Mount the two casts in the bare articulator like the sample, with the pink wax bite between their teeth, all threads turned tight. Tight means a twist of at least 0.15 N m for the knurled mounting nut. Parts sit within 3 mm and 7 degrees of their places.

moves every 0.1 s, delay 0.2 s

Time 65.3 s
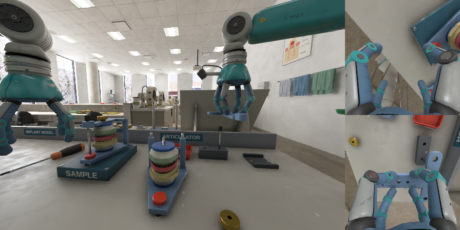C506 R541507332500600500578500563036t500476622i526500622m500526623r474500623e601458292 L429519308500600500490500599096t500555623i554500623m500446623r445500623e377448261

R444499479
R444500479e455496507
R449504480500499500500e457497504
R455509482
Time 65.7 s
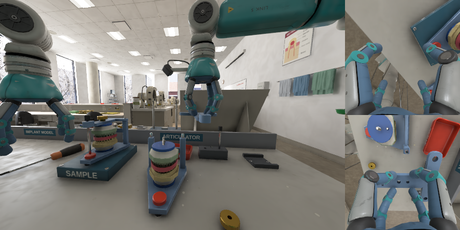C506 R519507325500600500577500564036t500476622i526500622m500526623r474500623e584457298 L429519308500600500490500599096t500555623i554500623m500446623r445500623e377448261

R470515488
R484518493500500501500
R495512497
hold
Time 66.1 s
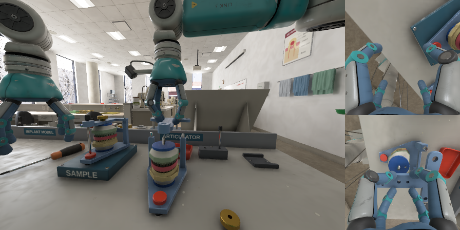C506 R497511317501600500576499564036t500476622i526500622m500526623r474500623e568457299 L429519308500600500490500599096t500555623i554500623m500446623r445500623e378448261

R500498499
hold
hold
R500500500500499500500
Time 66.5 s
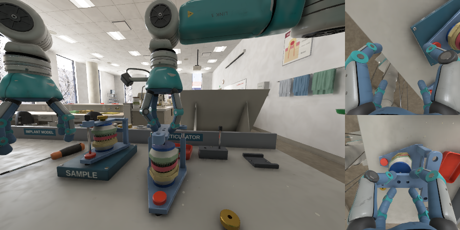C506 R496515316500600500576500564036t500476622i526500622m500526623r474500623e567459300 L429519308500600500490500599096t500555623i554500623m500446623r445500623e377448261

R500502501
R501504500
R501505499
R500506499
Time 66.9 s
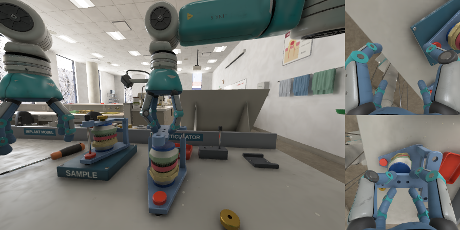C506 R496516316500600500576500565036t500476622i526500622m500526623r474500623e566460300 L429519308500600500490500599096t500555623i554500623m500446623r445500623e377448261

R500506499
R500506499
R500506499
R500505499
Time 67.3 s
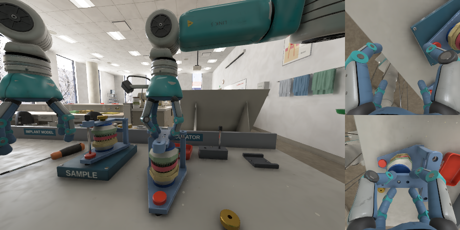C506 R496519316500600500576500565036t500476622i526500622m500526623r474500623e567461300 L429519308500600500490500599096t500555623i554500623m500446623r445500623e377448261

R500503499
R500501499
hold
hold
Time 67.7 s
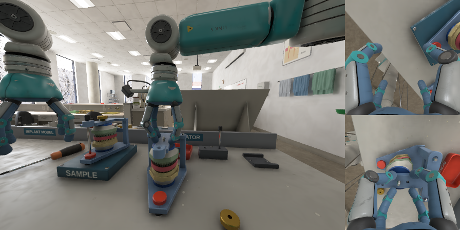C506 R496521316500600500576500565036t500476622i526500622m500526623r474500623e567463301 L429519308500600500490500599096t500555623i554500623m500446623r445500623e377448261

Rt500518492i474500487m500473486r528500485
R500499499t500509496i485500494m500484493r516500493
Rt500495500i502500500m500502499r498500499
Rt500490501i508500501m500508500r492500500
Rt500488502i509500501m500509501r491500501
Rt500491501r491500501
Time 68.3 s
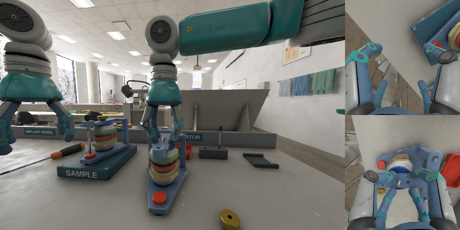C506 R496521316500600499576500565038t500475622i526500622m500526622r474500622e566463300 L429519308500600500490500599096t500555623i554500623m500446623r445500623e377448261

Rt500497500i503500500m500503500r496500500
Rm500501500r499500500
R501497499t500501500
R501494499t500504500i496500500m500496500r504500500
R500487499t500505500
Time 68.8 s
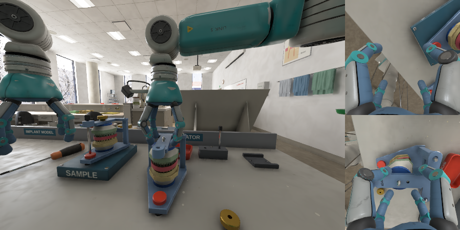C506 R496521316500600500576500565055t500465623i534500623m500534623r466500623e566463301 L429519308500600500490500599096t500555623i554500623m500446623r445500623e377448261

R501480498500498500500t500503499i496500499m500495499r504500499
R510479491501489500500t500509497i486500496m500486496r514500496
R519483482501480500500t500502499i496500499m500496499r504500499
R527493475500472500500t500507499i491500498m500491498r509500498
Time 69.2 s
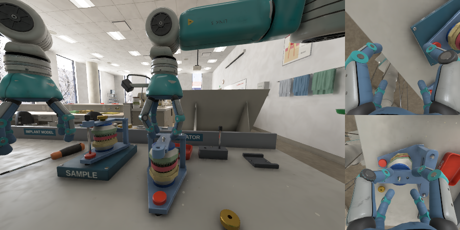C506 R496518316500600500576500565049t500469623i531500623m500531623r469500623e567460300 L429519308500600500490500599096t500555623i554500623m500446623r445500623e377448261

R531504471500466500500t500497502i506500502m500506502r494500502
R533512469500464500500t500497502
R533517469500465499500r494500502
R532522470500465499500e531512496
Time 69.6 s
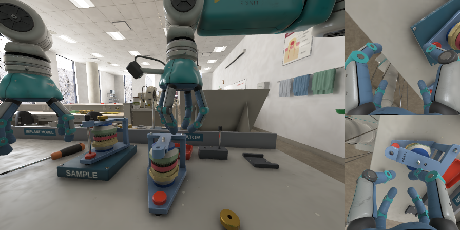C506 R506514307500600500544500590035t500475622i523500621m500523621r477500621e579459299 L429519308500600500490500599096t500555623i554500623m500446623r445500623e377448261

R530526472500467500500e530513495
R522530479500476500500
R513530487500486500500
R505519494
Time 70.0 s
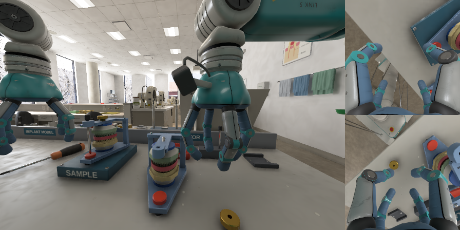C506 R520524294500600500494500600045t500471623i529500623m500529623r471500623e592464297 L429519308500600500490500599096t500555623i554500623m500446623r445500623e377448261

hold
R500499500500500500500
hold
hold
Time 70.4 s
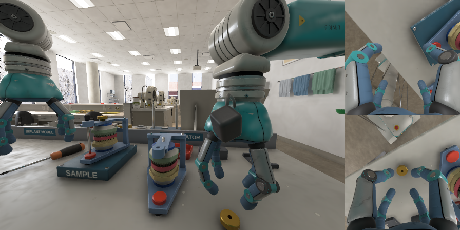C506 R524532291500600500482500598045t500471623i529500623m500529623r471500623e595470297 L429519308500600500490500599096t500555623i554500623m500446623r445500623e377448261

R501504500500489499500
R501508500500478499500
R501512500500470500500
R501515501500467501500
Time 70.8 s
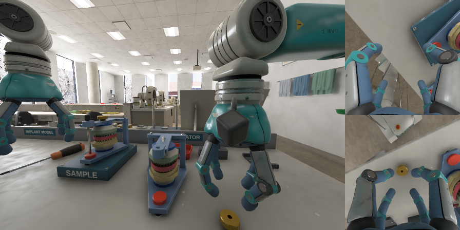C506 R524534291500600500471500596045t500471623i529500623m500529623r471500623e595470298 L429519308500600500490500599096t500555623i554500623m500446623r445500623e377448261

R501519501501469500500
R501521500501474500500
R501521499500484500500
R500518500500494500500t500505500i496500500m500496500r504500500
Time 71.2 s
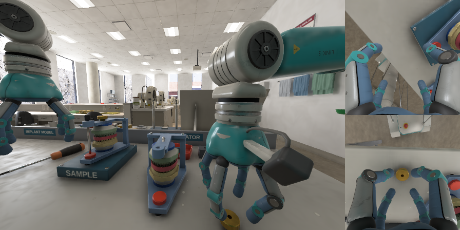C506 R524541292500600500432500573045t500471623i529500623m500529623r471500623e595475298 L429519308500600500490500599096t500555623i554500623m500446623r445500623e377448261

R500511499r505500500
Rt500506500i496500500m500496500
Rt500506500i495500500m500495500r505500500
Rt500505500r505500500
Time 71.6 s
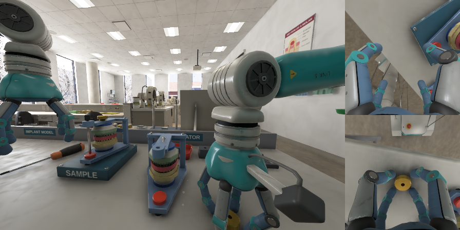C506 R524548292500600500425500566040t500474623i527500623m500527623r473500623e595480298 L429519308500600500490500599096t500555623i554500623m500446623r445500623e377448261

Rt500505500i496500500m500496500r505500500
Rt500505500i495500500m500495500r505500500
Rt500506500r505500500
Rt500501500i495500500m500500501r505500500
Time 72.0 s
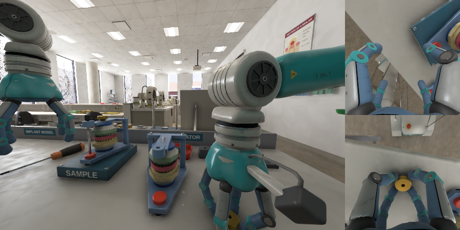C506 R524548292500600500425500567029t500480623i523500623m500523623r478500623e595480298 L429519308500600500490500599096t500555623i554500623m500446623r445500623e377448261

Rt500503499i497500499m500497499r503500499
Rt500507496i491500496m500489495r509500495
Rt500512494i486500493m500483492r515500492
Rt500513493i484500492m500482491r517500491
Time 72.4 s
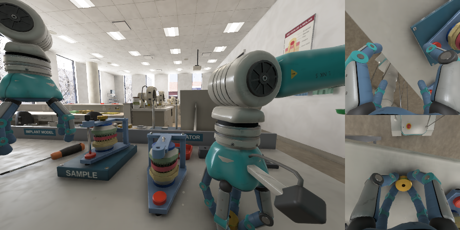C506 R524548292500600500425500567027t500482624i521500624m500522624r481500624e595480298 L429519308500600500490500599096t500555623i554500623m500446623r445500623e377448261

Rt500512494m500483492r516500492
hold
hold
R499487501
R496473503500499500500e498481500
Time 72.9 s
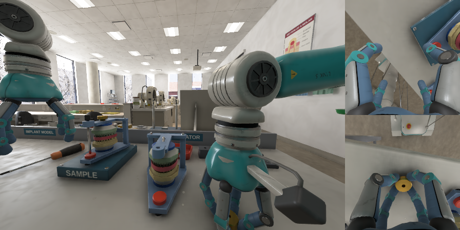C506 R524548292500600500425500567024t500483623i519500623m500521623r482500623e595480298 L429519308500600500490500599096t500555623i554500623m500446623r445500623e377448261

R491461507500497500500
R485455511500495500500
R479450515500494500500
R475448519500493500500
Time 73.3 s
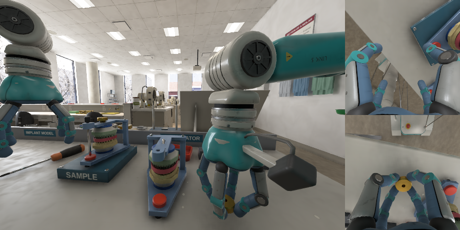C506 R523540294500600500424500565024t500483623i519500623m500521623r482500623e594475298 L429520308500600500490500599096t500555623i554500623m500446623r445500623e377448261

R470453523501491500500
R465460527501489500500
R462471529500489500500
R464484528500489500500
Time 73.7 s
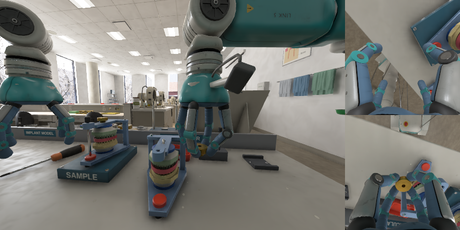C506 R512519302500600500418500557024t500483623i519500623m500521623r482500623e584465300 L429520308500600500490500599096t500555623i554500623m500446623r445500623e377448261

R475503519501493500500
R487516510501496500500
R496514503
hold
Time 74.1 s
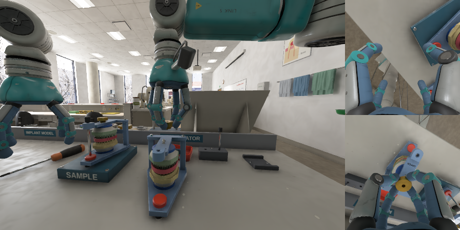C506 R498513313500600500410500544024t500483623i519500623m500521623r482500623e569463301 L429520308500600500490500599096t500555623i554500623m500446623r445500623e378448261

hold
hold
R499500500
R498503501
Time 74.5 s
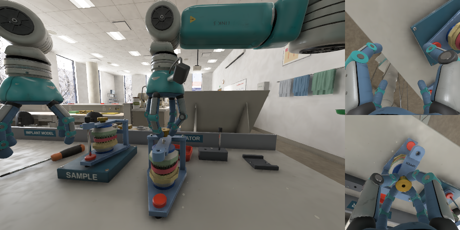C506 R497517314500600500410500543024t500483623i519500623m500521623r482500623e568466301 L429520308500600500490500599096t500555623i554500623m500446623r445500623e377448261

R498505501
R499505500
R500505499
R500505498
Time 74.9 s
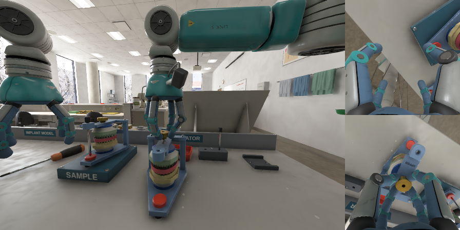C506 R496519315500600500410500543024t500483623i519500623m500521623r482500623e567466301 L429520308500600500490500599096t500555623i554500623m500446623r445500623e377448261

hold
hold
R501499499
R501494499
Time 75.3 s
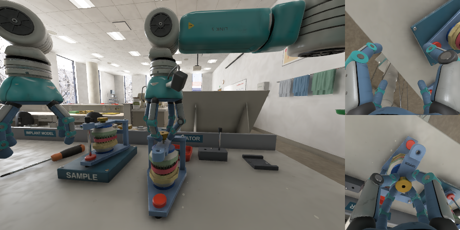C506 R496519315500600500410500543024t500484623i519500622m500520623r482500622e567467301 L429520308500600500490500599096t500555623i554500623m500446623r445500623e377448261

R500494499
hold
hold
hold
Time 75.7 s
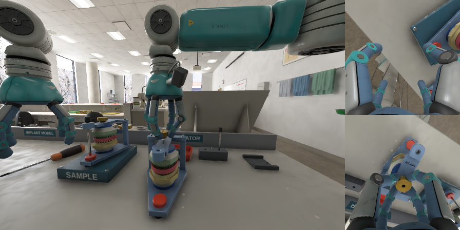C506 R496518315500600500410500543024t500483623i519500622m500521623r482500623e567466301 L429520308500600500490500599096t500555623i554500623m500446623r445500623e377448261

R501498499
hold
R500500499
R499503499
Ri485501493r515501493
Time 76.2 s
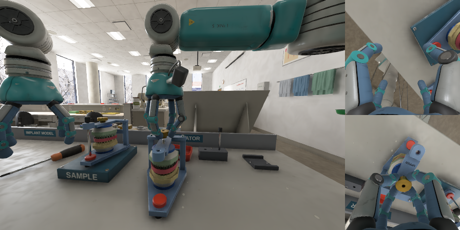C506 R496518315500600500410500543024t500483623i519500622m500521623r482500623e567466301 L429520308500600500490500599096t500555623i554500623m500446623r445500623e377448261

R499500499
R500499498
R500499497i485501493r515501493
Ri485501493r515501493
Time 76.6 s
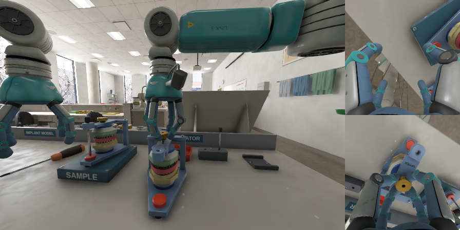C506 R496519315500600500410500543024t500483623i519500622m500520623r482500623e567467301 L429520308500600500490500599096t500555623i554500623m500446623r445500623e377448261

R501499498i485501493r516501493
R502499498i485501493r516501493
R502499499i485501493r516501493
R502499500i485501493r516501493
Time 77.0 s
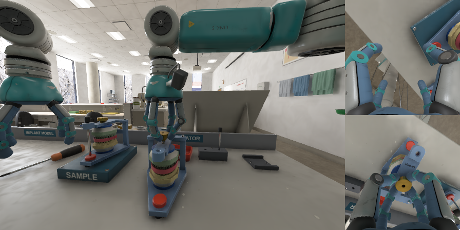C506 R496519314500600500410500543024t500483623i519500622m500521623r482500623e567467301 L429520308500600500490500599096t500555623i554500623m500446623r445500623e377448261

Ri485501493r516501492
R501499501i485501493r516501492
R500498501i485501493r516501492
R499498501i485501493r516502492
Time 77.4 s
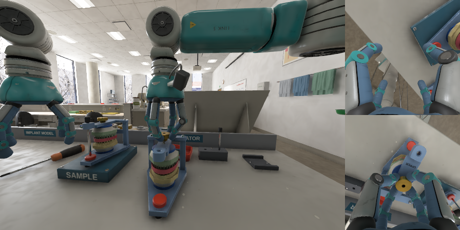C506 R497519314500600500410500543024t500483623i519500622m500521623r482500623e568467301 L429520308500600500490500599096t500555623i554500623m500446623r445500623e377448261

R498498500i485502493r516502492
Ri485502493r516502492
R499499498i485502493r516502492
Ri485502493r516502492
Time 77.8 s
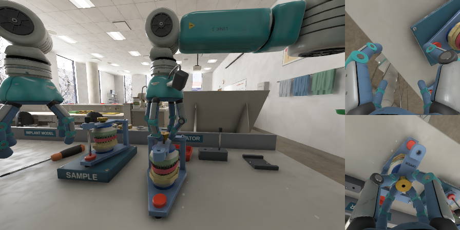C506 R496519315500600500410500543024t500483623i519500622m500520623r482500623e567467301 L429520308500600500490500599096t500555623i554500623m500446623r445500623e377448261

Ri485502493r516502492
Ri485502493r516502492
Ri485502493r516502492
Ri485502493r516502492
Ri485502493r516502492
Ri485502493r516502492
R500501499i485502493r516502492
R500503499i485502493r516502492
Ri485502493r516502492
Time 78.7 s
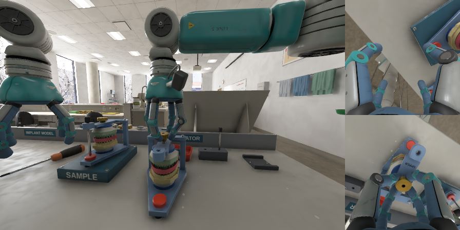C506 R496519315500600500410500543024t500483623i519500622m500520623r482500623e567467301 L429520308500600500490500599096t500555623i554500623m500446623r445500623e377448261

Ri485502493r516502492
Ri485502493r516502492
Ri485502493r516502492
R500499499500504500500t500510496i487502494m500485494r514502493
R500499498500525500500t500508496i489502495m500488495r512502494
R500499498500546500500t500507497i491502496m500489496r510502495
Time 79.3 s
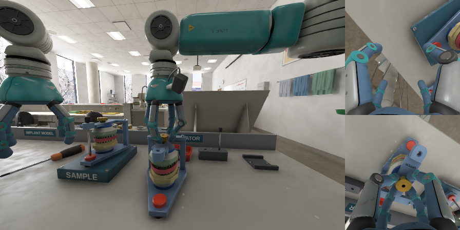C506 R496520315500600500410500543024t500483623i519500622m500520623r482500623e567468301 L429520308500600500490500599096t500555623i554500623m500446623r445500623e377448261

R499499498499557500500t500506497i492502497m500491496r509502496
R499499498499559500500t500505498i493502498m500491497r508502497
R499499499500559500500i494502498m500492497r508502497
R499499499500559500500t500505498i494502497r507502497
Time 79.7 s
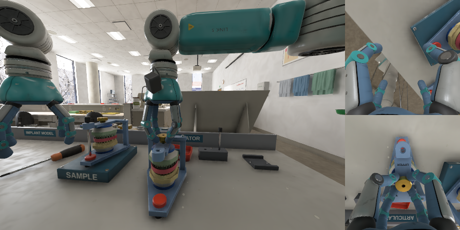C506 R496520314500600500447500585024t500483623i519500622m500521623r481500623e567466301 L429520308500600500490500599096t500555623i554500623m500446623r445500623e377448261

R499499499500560500500i494502497m500493497r507502497e500491498
R499499500500560500500t500504498i495502498r507502497
R499499500500559500500i495502498r506502497
R499499500500560500500i495502498m500494498r506502497
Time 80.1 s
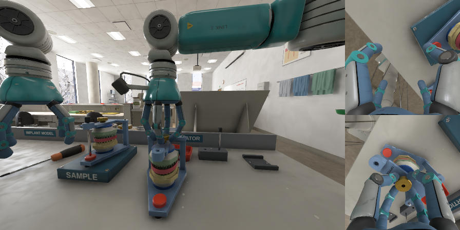C506 R495520314500600500531500595025t500483623i520500622m500521623r481500623e566464301 L429520308500600500490500599096t500555623i554500623m500446623r445500623e377448261

R499499501500560500500i495502498r506502497
R499499501500559500500i495501498r506501498
R500499500500559500500i495501499r506501498
R500499500500560501500i495501499r506501498e500489497
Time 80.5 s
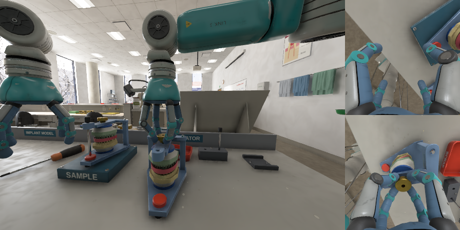C506 R495520315501600500593500537025t500482623i520500622m500521623r481500623e566461300 L429520308500600500490500599096t500555623i554500623m500446623r445500623e377448261

R501499500500559500500i495501499r507501498
R501499500499559500500i495502498r507501498
R501499500499560500500i495501498r506501498
R501499500500560500500i495501498r506501498
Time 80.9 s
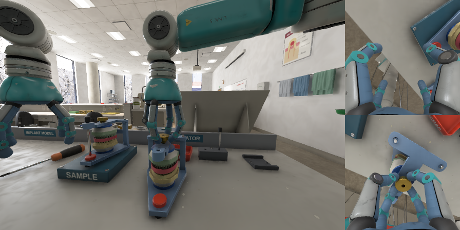C506 R495520315500600500588500453025t500482623i520500623m500521623r481500623e565457299 L429520308500600500490500599096t500555623i554500623m500446623r445500623e377448261

R501499499500559500500i495501498r506501497
R501500499500559500500i495501498r506501497
R502499499499560500500i495501498r506501497
R502499498499560499500i495501498r506501498e497488495
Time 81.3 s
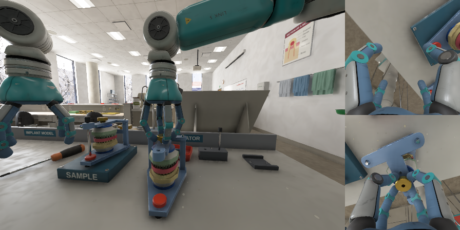C506 R495520315500600500520500402025t500482623i520500623m500521623r481500623e565453298 L429520308500600500490500599096t500555623i554500623m500446623r445500623e377448261

R501499498499560499500i495501498r506501498
R501500498500559500500i495501498r506501498
R501500498500559500500i495501499r507501498
R501499498500556500500i495501499r506501498
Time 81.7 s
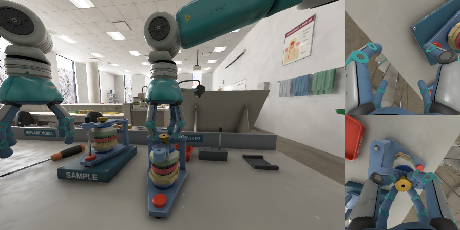C506 R496520315500600500437500422025t500482623i520500623m500521623r481500623e563448296 L429520308500600500490500599096t500555623i554500623m500446623r445500623e377448261

R500499498500535500500i495501499r506501498
R500499498500513500500i495501498r506501498
Ri495501498r506501498
Rt500504499i495501498m499494498r506501497
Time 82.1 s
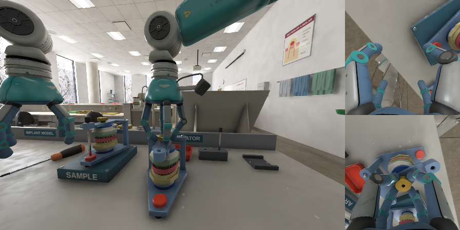C506 R496520315500600500402500481025t500482623i520500623m500521623r481500623e562443293 L429520308500600500490500599096t500555623i554500623m500446623r445500623e377448261

Rt500503499i497501498m499495498r505501498
Rt500501500i499500500m500498500r502500500
Rt500499500i501500500m500501500r499500500
Rt500498500i502500500m500502500r498500500
Rt500497500i503500500m500504500r497500500
R500500499t500496500i505500500m500505500r496500500
Rt500494500r494500500
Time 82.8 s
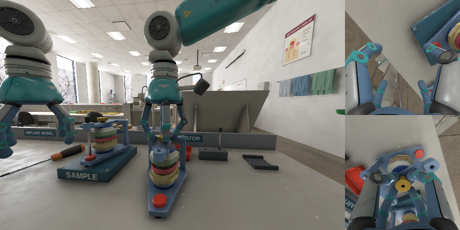C506 R496520315500600500401500486029t500481624i521500623m500523623r479500623e562443293 L429520308500600500490500599096t500555623i554500623m500446623r445500623e377448261

Rm500502500r496500500
Ri502500500
hold
R500498499500496500500
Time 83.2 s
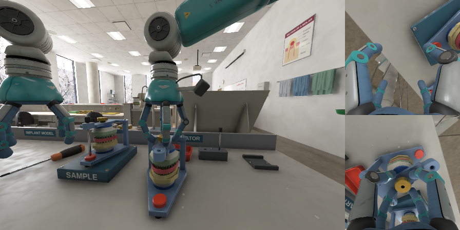C506 R496521315500600500401500486038t500475624i525500623m500527623r474500623e561443293 L429520308500600500490500599096t500555623i554500623m500446623r445500623e377448261

R499497499500476500500
R499497499500454500500e503508504
R499498500500443500500
R499497500501442500500
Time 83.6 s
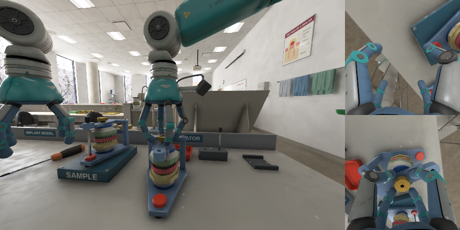C506 R496520315500600500407500462039t500474624i526500623m500527623r474500623e562444294 L429520308500600500490500599096t500555623i554500623m500446623r445500623e377448261

R499498499501441500500
R500498498500441500500
R500498499500441500500
R500498500500441501500
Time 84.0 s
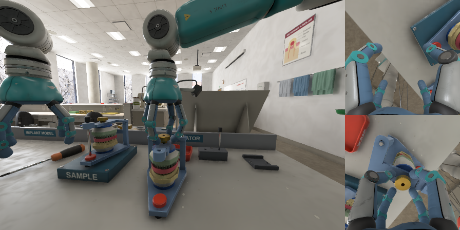C506 R496520315500600500468500405039t500474624i526500623m500527623r474500623e563449296 L429520308500600500490500599096t500555623i554500623m500446623r445500623e377448261

R500499499501440501500
R501499499501440500500
R501499499501441500500e502506502
R500498499500441500500
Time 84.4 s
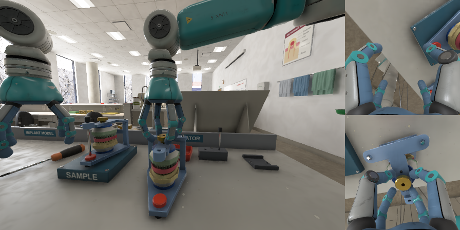C506 R496520315500600500553500415039t500474624i526500623m500527623r474500623e565454298 L429520308500600500490500599096t500555623i554500623m500446623r445500623e377448261

R500498499500441500500
R500499499501441500500
R500499499501441501500
R500499499500441500500
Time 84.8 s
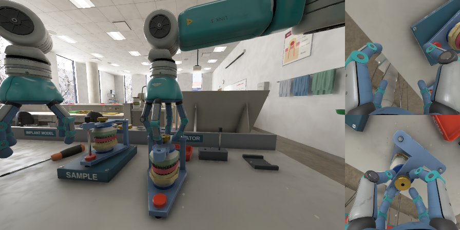C506 R496520315500600500599500485039t500474624i526500623m500527623r474500623e566458299 L429520308500600500490500599096t500555623i554500623m500446623r445500623e377448261

R500498500500441500500
R500499499501440500500
R500499499501440500500
R500499499500441500500
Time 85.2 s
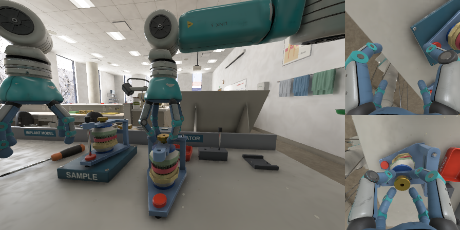C506 R496520315500600500575500566039t500474624i526500623m500527623r474500623e567462300 L429520308500600500490500599096t500555623i554500623m500446623r445500623e377448261

R500498499500441500500
R500498499501441500500e499504501
R500498499501440500500
R500498499501441500500t500506500i496500500m500496500r505500500
